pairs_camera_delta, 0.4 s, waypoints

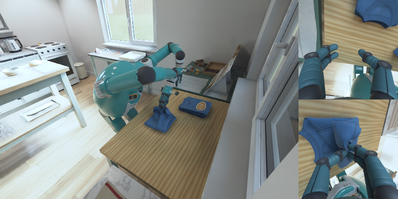R 91 52 940, -28 96 8, -50 -7 -87, 0, tips 0 -9 144, 12 4 146, -12 4 145. L 244 -140 1174, 4 83 56, -42 52 -74, 50, tips 0 34 145, 12 -33 147, -12 -33 147. Base. Camera 687, -5 -83 -56

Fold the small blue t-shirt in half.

R: position x=+14 y=+20 z=+38 rotation rx=-1.8 ry=-0.5 rz=+1.0 thumb thumb_x=+0 thumb_y=+29 thumb_z=-19 index index_x=+0 index_y=-24 index_z=-15 middle middle_x=+0 middle_y=-24 middle_z=-15 | L: position x=+0 y=+0 z=+0 grip=+1 thumb thumb_x=+0 thumb_y=+0 thumb_z=+0 index index_x=+0 index_y=+0 index_z=+0 middle middle_x=+0 middle_y=-1 middle_z=+0
